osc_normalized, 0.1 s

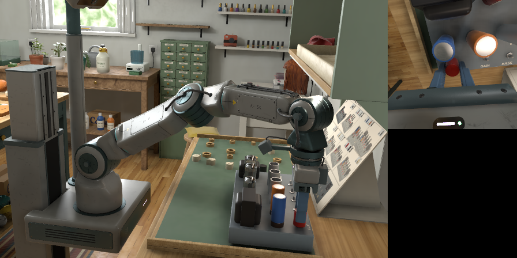R 650 -289 84, 1 0 -100, 2 100 0, 27. Base. Camera 545 -1118 496, -16 95 -28, 98 17 4

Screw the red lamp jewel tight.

[0.000, 0.000, 0.000, 0.003, -0.001, -0.057, 0.60, 0.000, 0.000, 0.000]
